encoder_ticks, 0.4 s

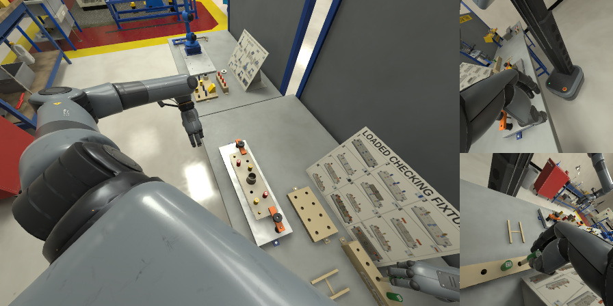R joints 26 100 -60 111 133 -58 -108, 338 -390 139, 0 -1 -100, -24 97 0, 10, tips 17 33 123, 25 60 124, 6 59 125, -13 41 58. L joints 16 79 -32 92 114 -87 -114, 401 430 144, 0 1 -100, 50 87 1, 42, tips 17 -17 124, 26 -76 125, 6 -76 124, -13 -40 66. Torso joints 837. Base. Camera 109 39 729, 46 31 -83, 56 -83 0
2343,3186,1368,3309,3558,1389,816,10,17,33,123,25,60,124,6,59,125,-13,41,58,2227,2947,1685,3092,3342,1054,756,42,17,-17,124,26,-76,125,6,-76,124,-13,-40,66,837,0,0,2048

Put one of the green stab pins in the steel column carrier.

2398,3234,1434,3448,3559,1396,988,0,19,48,117,24,51,121,6,51,121,-13,41,58,2229,2945,1685,3091,3342,1053,757,42,18,-17,124,26,-77,125,6,-76,124,-13,-40,66,837,0,0,2048
